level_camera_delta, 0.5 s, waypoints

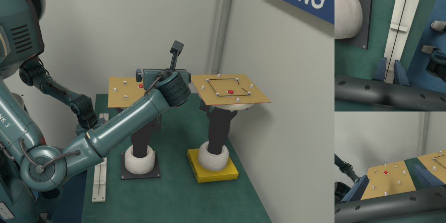R 6 352 754, -14 27 95, 99 1 14, 110. L -215 769 913, 27 96 3, -95 27 -14, 20. Base. Camera 1505, 4 54 84, 100 -7 0

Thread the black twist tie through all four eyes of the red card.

R500500500 L504511501500500500500 B500500500
